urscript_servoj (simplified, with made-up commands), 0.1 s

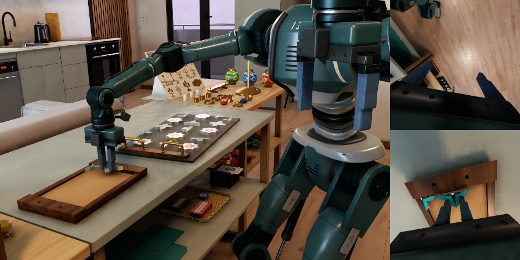R joints 79 26 -98 57 89 -75 -11, 585 -214 42, -1 0 -100, -68 73 0, 21. L joints 2 109 11 100 111 -99 13, 358 472 339, 0 0 -100, 0 100 0, 110. Torso joints 392. Base. Camera 727 906 479, -34 -89 -29, -93 36 -3
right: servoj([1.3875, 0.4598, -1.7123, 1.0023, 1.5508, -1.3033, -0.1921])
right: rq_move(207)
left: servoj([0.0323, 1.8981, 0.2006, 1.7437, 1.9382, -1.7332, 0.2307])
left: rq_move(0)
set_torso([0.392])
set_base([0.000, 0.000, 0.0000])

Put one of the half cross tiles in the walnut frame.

right: servoj([1.3775, 0.4585, -1.7126, 0.9978, 1.5452, -1.2943, -0.1934])
right: rq_move(219)
